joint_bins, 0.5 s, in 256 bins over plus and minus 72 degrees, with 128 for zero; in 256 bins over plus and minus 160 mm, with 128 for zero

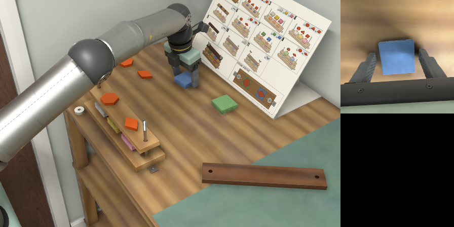R joints 2 59 38 54 -37 66 21, 744 167 836, 17 3 -99, 15 -99 0, 72. Torso joints 397. Camera 90 -766 1662, 41 64 -65, 84 -54 0

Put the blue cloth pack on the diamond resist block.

128 128 128 128 128 128 128 104 128
